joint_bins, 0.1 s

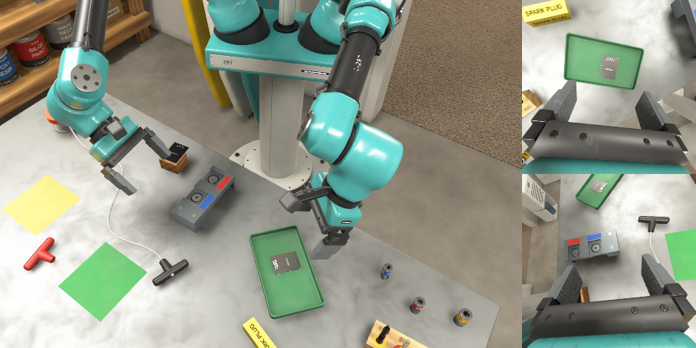R joints 0 50 66 33 54 -86, 781 -169 116, 23 71 -66, 93 -37 -8, 94. L joints -6 62 42 0 66 -60, 855 172 114, 16 -35 -92, -91 -42 0, 94. Camera 1279 157 765, -63 -12 -77, -18 98 0

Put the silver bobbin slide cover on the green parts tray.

128 128 128 128 128 128 255 128 128 128 128 128 128 254
